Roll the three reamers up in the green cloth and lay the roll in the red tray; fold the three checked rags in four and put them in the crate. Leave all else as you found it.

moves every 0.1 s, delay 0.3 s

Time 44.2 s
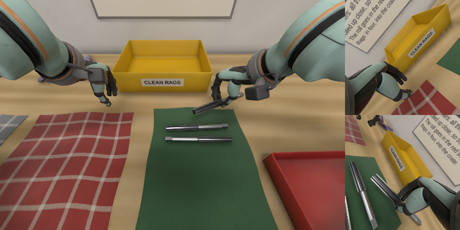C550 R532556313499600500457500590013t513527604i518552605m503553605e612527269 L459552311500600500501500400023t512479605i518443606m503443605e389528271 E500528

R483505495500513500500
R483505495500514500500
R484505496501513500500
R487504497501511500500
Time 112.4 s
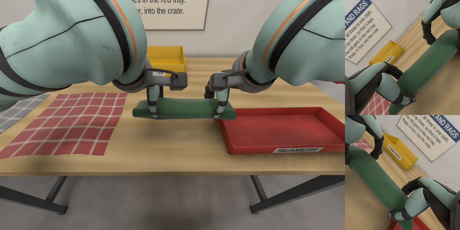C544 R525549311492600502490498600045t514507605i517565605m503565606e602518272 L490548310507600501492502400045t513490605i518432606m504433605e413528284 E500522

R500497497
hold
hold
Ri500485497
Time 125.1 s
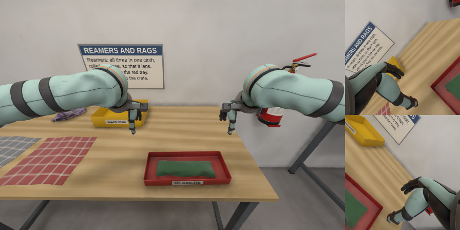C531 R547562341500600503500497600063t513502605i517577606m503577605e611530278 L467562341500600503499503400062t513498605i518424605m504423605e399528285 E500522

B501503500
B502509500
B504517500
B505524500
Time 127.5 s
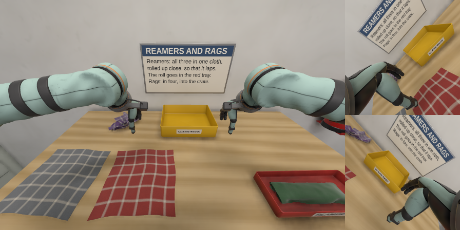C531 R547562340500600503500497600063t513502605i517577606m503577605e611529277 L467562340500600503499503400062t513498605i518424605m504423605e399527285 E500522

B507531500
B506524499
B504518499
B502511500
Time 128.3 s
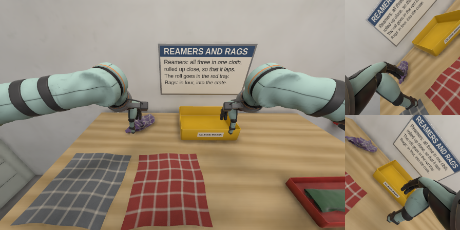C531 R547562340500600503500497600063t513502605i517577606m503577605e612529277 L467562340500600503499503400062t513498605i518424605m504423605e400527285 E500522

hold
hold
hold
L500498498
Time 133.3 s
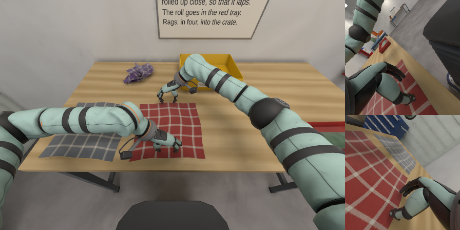C551 R494607357497600500400497501044t513511605i517567606m503568606e565565304 L495606296502600500400502499044t513489605i518432605m504432605e398563290 E500542

L500499499
R500500499 L500500499
R500501499 L500501499
R501501498 L500502499
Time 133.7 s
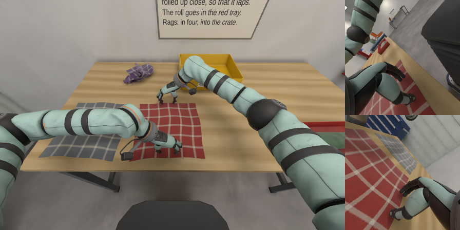C551 R494607358497600500400497500044t513511605i517567606m503568606e564565304 L495607296503600500400503500044t513489605i518432605m504432605e398564290 E500542

R501502498 L501503499
R501503499 L501503499
R500503499 L500503499
R500503499 L500503499
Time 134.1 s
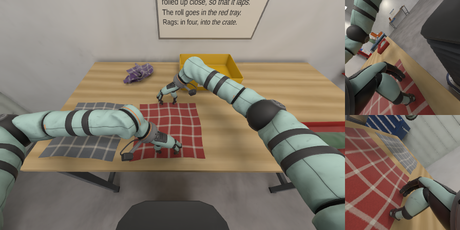C551 R494608357497600500400497500044t513511605i517567606m503568606e564566304 L495609296503600500400503500044t513489605i518432605m504432605e398565290 E500542

R500503498 L501503499
R501502498 L501502499
L500502499
Lt500499500
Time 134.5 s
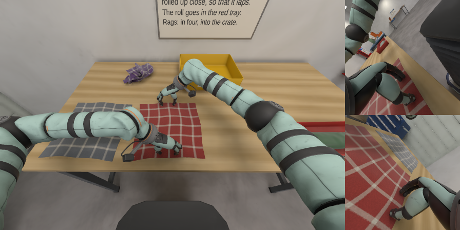C551 R493611358497600500400497500044t513511605i517567606m503568606e564567304 L495611296503600500400503500044t513489605i518432605m504432605e398566290 E500542

R500501499
Rt501500500
hold
Rt501503500i500497500m500497500 Lt500497500i500503500m500503500
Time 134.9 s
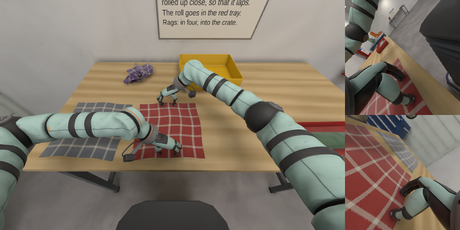C551 R494611358497600500400497500044t512511605i517567606m503568606e563567304 L495611296503600500400503500044t512489604i518432605m504432605e398567290 E500542

Rt501505500i500495500m500495500 Lt500495500i500505500m500505500
Ri500495500m500495500 Lm500505500
Ri500494500m500494500 Li500505500m500505500
Rt500505500i500494500m500494500 Li500505500m500505500
Ri500494500m500494500 Lt500495500i500505500m500505500
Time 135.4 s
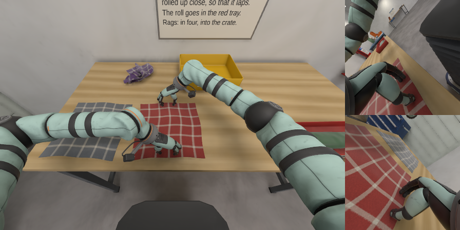C551 R493611358498600500400498500040t512511604i517564606m503564606e563567304 L495611297502600500400502499041t512489604i518436605m504436605e399567290 E500542

Rt500505500i500494500m500494500 Lt500499500i500505500m500505500
Rt500505500i500494500m500494500 Li500505500m500505500
Rt501506500i500494500m500494500 Li500505500m500505500
Rt501506500i500494500m500494500 Li500505500m500505500
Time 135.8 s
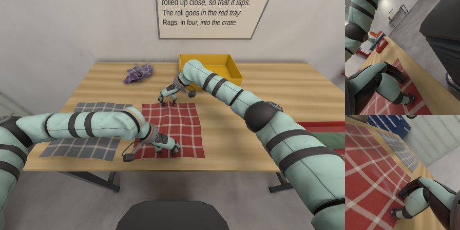C551 R493611358498600500400498500031t512514605i517557606m503557606e563567304 L495611297502600500400502499034t512488604i517441605m504442605e399567290 E500542

Rt501506500i500493500m500494500 Lt500499500i500505500m500505500
Rt500507500i500493500m500494500 Li500505500m500505500
Rt500507499i500493499m500494499 Li500505500m500505500
Rt500507499i500492498m500494499 Li500505500m500505500
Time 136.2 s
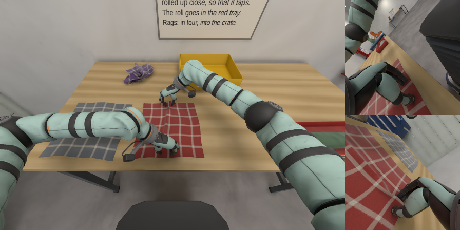C551 R493611358498600500400498500020t512517605i517549606m503550606e563567304 L495611297502600500400502499029t512489604i517447605m504448605e398567290 E500542

Rt500507500m500494500 Li500506500m500505500
Rm500495500 Li500506500m500505500
Rt500503500i500497499m500495500 Li500506499m500505500
Rt501513497i499492497m500496498 Li500506498m500506499
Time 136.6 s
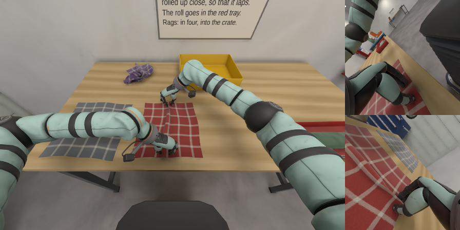C551 R493611358498600500400498500007t513523604i518541605m503543605e563567304 L495611297503600500400503499023t512489604i517453606m504453605e398567290 E500542

Rt502524492i498485493m501493496 Lt500496500i500503499m500504499
Rt504531486i497481489m501490494 Lt501485498i499506498m500503498
Lt502474495i499511495m500505497
Ri497482490 Lt503468490i498516491m500508495
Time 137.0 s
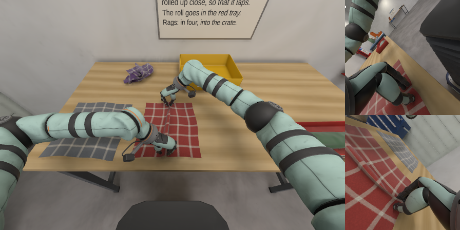C551 R493611358497600500400497500002t513525605i518540605m503539606e563567304 L495611297503600500400503500017t512489604i517460605m504459605e398567290 E500542

Rt503529487 Lt503475491i498514491m501508496
Lt503476492i498515491m500507497
R501501499t503530487m500490495
Lt503475491
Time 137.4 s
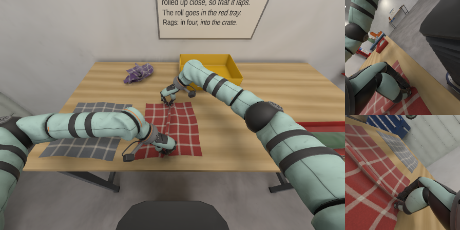C551 R493611358497600500400497500000t513527604i518538604m504538605e563567304 L495611297503600500400503500000t512476603i517464603m504464602e398567290 E500542

Lt503475490
Rm500490494
Rt503530486 Lt503475490m500507496
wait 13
R501496499 L501496499
R501491499 L501491499
R500488499 L500489499t504475490
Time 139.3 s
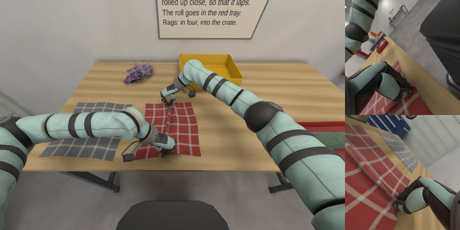C551 R493611358497600500400497500000t513528605i518538604m504538605e563567304 L495611297503600500400503500000t512475603i518464603m504465603e398567290 E500542

R500487498 L500488498
R501487498 L500487498
R501488498 L501488498
R501492499 L501492499
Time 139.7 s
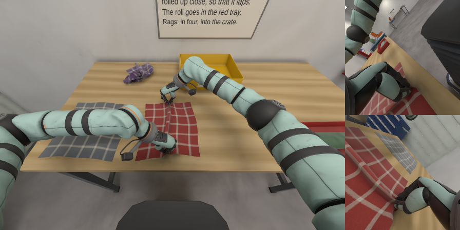C551 R493608357497600500400497500000t513528605i518538604m504538605e564566304 L495608296503600500400503500000t512474603i518464603m504465603e398565290 E500542

hold
hold
hold
hold
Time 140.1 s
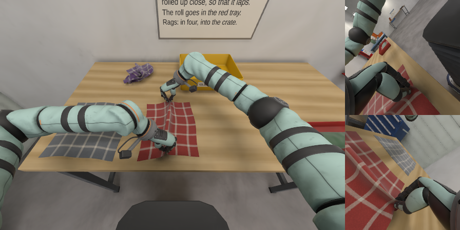C551 R493604358497600500400497500000t513528605i518538604m504538605e565564304 L495604296503600500400503500000t512474603i518464603m504465603e398562291 E500542

R500492498 L501493498
R500485499 L501485498
R500479499 L500480499
R500476499 L500477499
R499476500 L501476498
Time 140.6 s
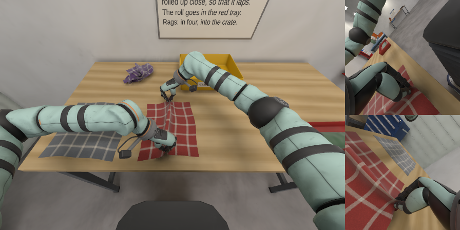C551 R493603357497600500400497500000t513528605i518538604m504538605e565563304 L495603296503600500400503500000t512474603i518464603m504465603e398561291 E500542

R498477499 L501477498
R497478499 L500479499
R496479499 L499480499
R493480499 L496481499
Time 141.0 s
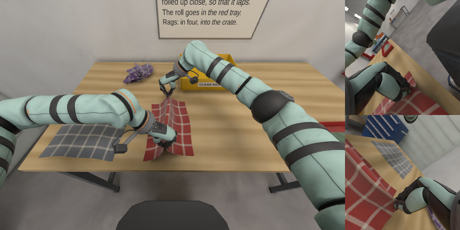C551 R493595358497600500400497500000t513528605i518538604m504538605e564558306 L495595296503600500400503500000t512474603i518464603m504465604e398554293 E500542

R489481499 L492482499
R485483498 L487483499
R483483498 L483483499
R480484498 L480484498
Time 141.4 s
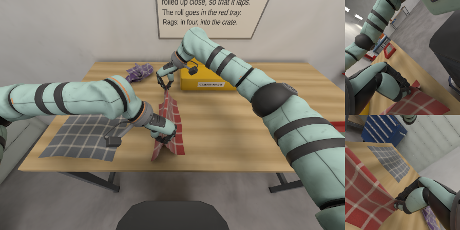C551 R491584358497600500400497500000t513528605i518538604m504538605e562553306 L494585296503600500400503500000t512474603i518464603m504465604e397547293 E500542

R479486498 L479486498
R482489499 L482489499
R487492499 L488492500
R494495498 L495495500
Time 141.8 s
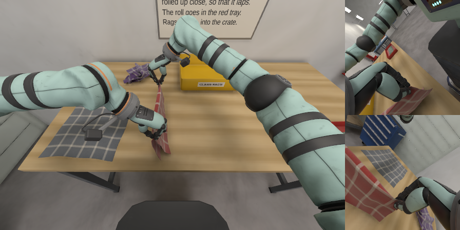C551 R484578358497600500400497500000t513528605i518538604m504538605e555548307 L488579296503600500400503499000t512474603i518464603m504465604e391542287 E500542

L499498499
R502499499 L501499499500500501500
hold
hold
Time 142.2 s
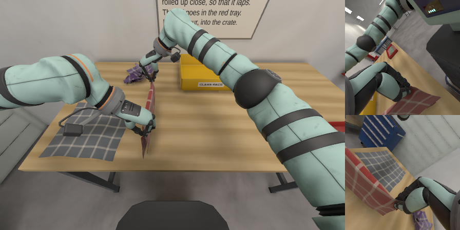C551 R477574358497600500400497500000t513528605i518538604m504538605e548545307 L481575296503600500400503500000t512474603i518464603m504465604e386540282 E500542

hold
hold
R502498498
hold
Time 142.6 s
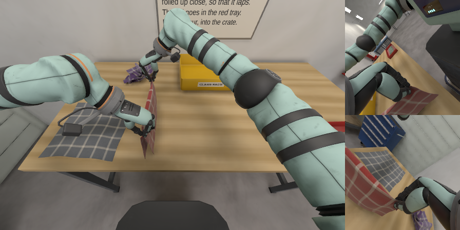C551 R477575358497600500400497500000t513528605i518538604m504538605e548545306 L480575296503600500400503500000t512474603i518464603m504465604e386539282 E500542

R502499498
hold
hold
hold
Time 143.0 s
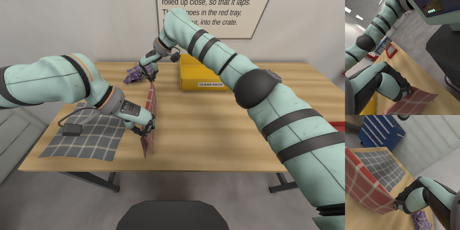C551 R477574358497600500400497500000t513528605i518538604m504538605e548545307 L481575296503600500400503500000t512474603i518464603m504465604e386539282 E500542

hold
hold
hold
hold
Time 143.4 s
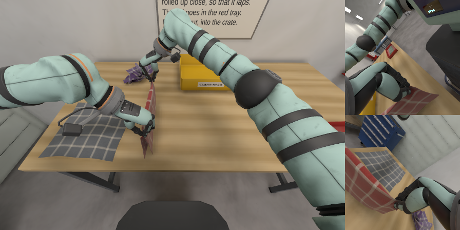C551 R477575358497600500400497500000t513528605i518538604m504538605e548545307 L481575296503600500400503500000t512474603i518464603m504465604e386539282 E500542

hold
hold
hold
hold
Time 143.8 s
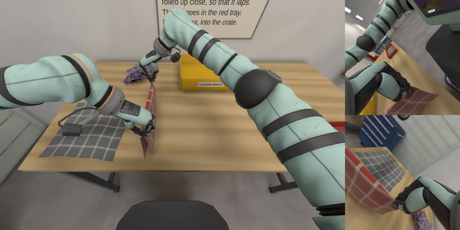C551 R477575358497600500400497500000t513528605i518538604m504538605e548545307 L480575296503600500400503500000t512474603i518464603m504465604e386539282 E500542

hold
hold
hold
hold
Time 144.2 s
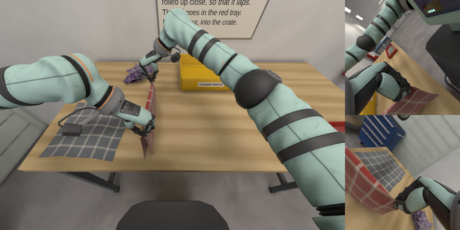C551 R477575358497600500400497500000t513528605i518538604m504538605e548545307 L481575296503600500400503500000t512474603i518464603m504465604e386539282 E500542

R504502498 L504502498
R507506498500500499500 L507507498500500501500
R510509498500500498500e505502501 L510510499500500502500
R511511499 L512511500500500502500
R512511499 L513511499501500503500
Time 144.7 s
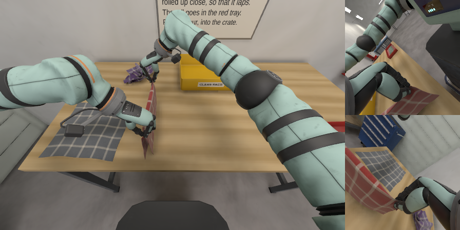C551 R478576358498600500400498500000t513528605i518538604m504538605e549546307 L481576296502600500400502500000t512474603i518464603m504465604e386540283 E500542

R514510498500500502500 L514511498501500504500e517509515
R515509498500500503500 L515510498500500505500
R515509499500500504500 L515510499500500505500
R515509498500500504500 L515509499500500504500
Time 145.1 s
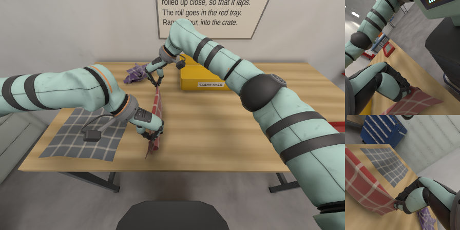C551 R482581358499600500400499500000t513528605i518538604m504538605e553548307 L486581296498600500400498500000t512474603i518464603m504465604e391542288 E500542

R515509498500500503500 L515509499501500504500
R515509499500500503500 L515509498501500505500
R515509498500500504500 L514509498500500505500
R515509498500500504500 L514510499500500505500
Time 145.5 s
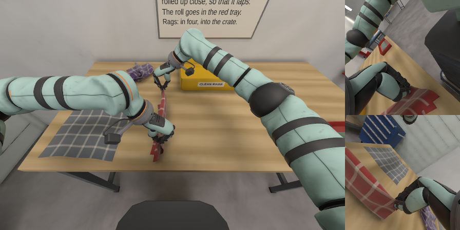C551 R488586358493600500400493500000t513528605i518538604m504538605e561554306 L492586296491600500400491500000t512474603i518464603m504465604e399544294 E500542

R515510499500500504500 L515510499500500505500
R515510499499500504500 L515510499501500505500
R514509498499499504500 L514510499501500505500
R514509499500500504500 L513510498500500505500
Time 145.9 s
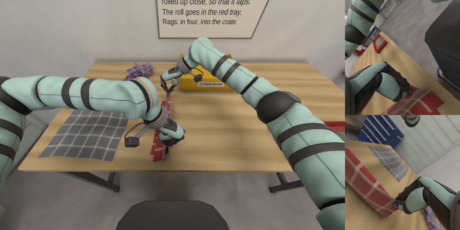C551 R494591358487599501401487500000t513528605i518538604m504538605e568559305 L498591296483599500401483500000t512474603i518464603m504465604e409545300 E500542

R514510499500500503500 L514510498500500505500
R514510498500500504500 L514510499501500505500
R514509499500500504500 L514511499501500505500t504475490
R513510499500500504500 L514511499500500506500
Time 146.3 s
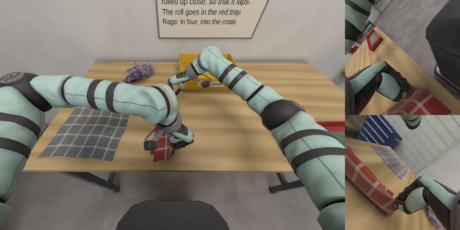C551 R500595358482598500402482500000t513528605i518538604m504538605e574565303 L503596296476597500403476500000t512474603i518464603m504465604e419545303 E500542

R513510498500500505500 L513511499500500506500
R514510498500500505500 L513510499500500506500
R514509499500500505500 L514510499501500506500
R514509499500500504500 L514510498501500506500
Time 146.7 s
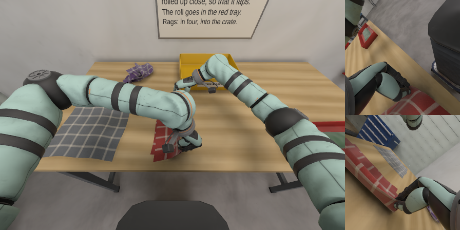C551 R506601358475597500403475500000t513528605i518538604m504538605e578570300 L510602296466594500406466500000t512474603i518464603m504465604e430545306 E500542

R514509499500500504500 L514509498500500506500
R514507499500500504500 L514508499500500505500
R515506499500500504500 L515507499501500504500
R512505498500500503500 L512505499501500504500
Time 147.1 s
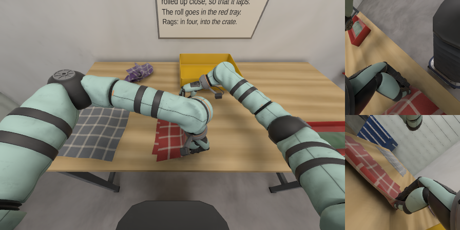C551 R513605358468595500405468500000t513528605i518538604m504538605e582575297 L516607296457590500410457500000t512474603i518464603m504465604e441546307 E500542

R508503498501500502500e503500498 L508503499500500503500
R504500499 L503501498
L500499498
hold
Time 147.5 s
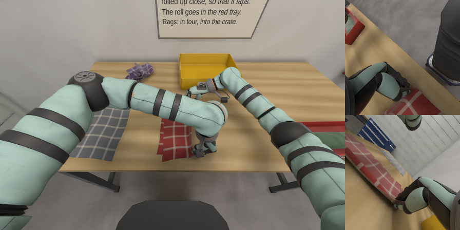C551 R518609358463593500407463500000t513528605i518538604m504538605e584578294 L522610296450587500413450500000t512474603i518464603m504465604e452546306 E500542

hold
hold
hold
R498499499 L498499499
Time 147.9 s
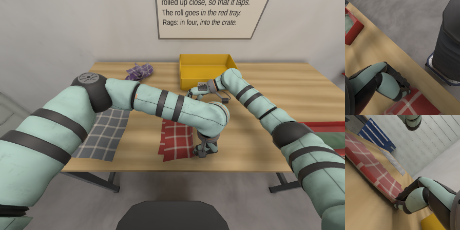C551 R519609358462593500407462500000t513528605i518538604m504538605e586578294 L523611296450587500413450500000t512474603i518464603m504465604e454547306 E500542

R497499499
hold
hold
hold
R500498499t503527488i497486492m500493495 L500498499t503477491i498513493m500504497
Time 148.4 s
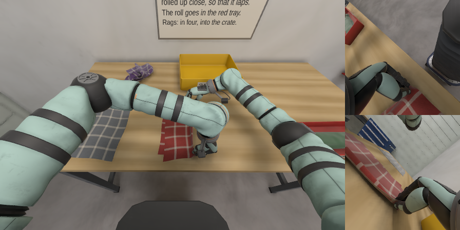C551 R519609358462593500407462500000t513528605i518538604m504538605e585578294 L522611296450587500413450500000t512474603i518464603m504465604e453547306 E500542

R500497499t501514495i499499498m499504499 L500497499t502488497i500498500m499494500
R500496499t500499499i500513501m499512500 L500496499t501501500i500485502m499485502
R501496499t500492500i500518501m499515500 L501496499t501506501i500481501m499484501
R501497498t500489501i500517501m500513500 L501497499t501509501i500482500m500488500
R501497498t500492501m500510500 L501497499i500490500m500490500
R501496499t500497500i500503500 L501496499t500503501i500494501
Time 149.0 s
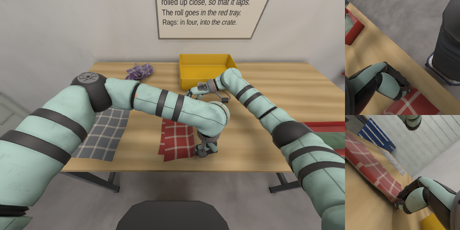C551 R519609358462593500407462500000t513530604i518542604m504543605e585577294 L523610296450587500413450500000t512471603i518459605m504458604e453546306 E500542

L501497499i500496501
R500497499 Li500497501
Lt500499500
hold
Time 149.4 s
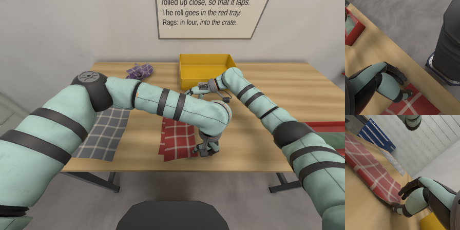C551 R520608358462593500407462500024t513521605i518558605m503556605e586577294 L524610296450587500413450500022t513479604i518444604m503445605e454546306 E500542

hold
R505489498t500494500i500506500m500506500 L502487499t500505500i500491500m500495500
R511480498500501500500t500489500i500511500m500511500 L504477499501499500500t500511500i500484500m500489500
R512480497499505498500 L501477500502494498500i500490500
R510484496498510496500 L497482501502490495500i500497500
